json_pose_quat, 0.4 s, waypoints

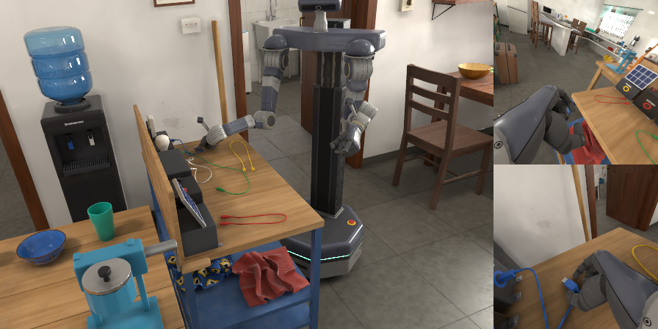R 463 -430 17, 22 -70 -68, -96 -27 -3, 15, tips 14 25 124, 15 68 125, 7 43 74, -10 40 66, -21 39 60. L 450 270 151, 58 -58 -57, -71 -70 0, 12, tips 17 -28 107, 18 -67 107, 6 -43 74, -10 -40 66, -22 -40 59. Base. Camera 1712 815 815, -70 -54 -46, -58 81 -6
{"right": {"position": [0.463, -0.430, 0.017], "rotation": [0.231, 0.726, -0.559, 0.327], "gripper": 0.015, "thumb": [0.014, 0.025, 0.124], "index": [0.015, 0.068, 0.125], "middle": [0.007, 0.043, 0.074], "ring": [-0.010, 0.040, 0.066], "little": [-0.021, 0.039, 0.060]}, "left": {"position": [0.450, 0.270, 0.151], "rotation": [0.180, 0.818, -0.340, 0.427], "gripper": 0.012, "thumb": [0.017, -0.028, 0.107], "index": [0.018, -0.067, 0.107], "middle": [0.006, -0.043, 0.074], "ring": [-0.010, -0.040, 0.066], "little": [-0.022, -0.040, 0.059]}, "base": [0.000, 0.000, 0.000]}

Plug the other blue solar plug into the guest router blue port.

{"right": {"position": [0.470, -0.418, 0.017], "rotation": [0.218, 0.645, -0.666, 0.303], "thumb": [0.015, 0.026, 0.124], "little": [-0.021, 0.039, 0.061]}, "left": {"gripper": 0.013, "index": [0.017, -0.067, 0.107], "little": [-0.021, -0.040, 0.058]}}
